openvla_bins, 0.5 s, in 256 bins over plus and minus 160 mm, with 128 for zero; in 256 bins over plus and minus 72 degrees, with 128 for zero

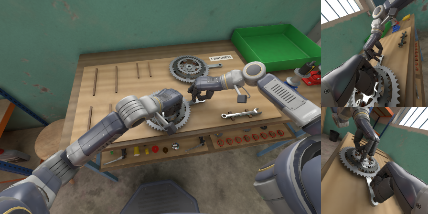R 139 -33 632, -35 53 77, -91 -39 -14, 0, tips 21 44 81, 19 38 120, 6 44 74, -10 40 66, -23 39 60. L 66 9 578, 29 37 88, -62 78 -13, 0, tips 21 -45 80, 17 -54 126, 6 -44 74, -10 -40 67, -22 -39 60. Base. Camera 537, 0 -56 -83

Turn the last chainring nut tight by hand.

127 128 128 128 128 128 0 128 128 128 128 128 128 128 128 128 128 128 128 128 128 128 117 116 137 128 128 128 0 128 128 128 128 131 126 128 128 128 128 128 128 128 128 128 128 128 128
